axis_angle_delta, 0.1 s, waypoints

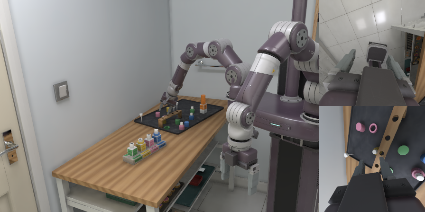R 85 -760 106, 3 -53 -85, -63 65 -42, 45. L 482 171 212, 0 0 -100, 0 -100 0, 94. Base. Camera 1115 689 742, -53 -78 -32, -81 58 -5

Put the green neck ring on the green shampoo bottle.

right position: 0.2 0.1 0.0; rotation: 0.68 0.37 0.64 4.7
left position: 0.0 0.1 0.0; rotation: -0.67 -0.73 0.11 0.1
base: 0.0 0.1 0.0
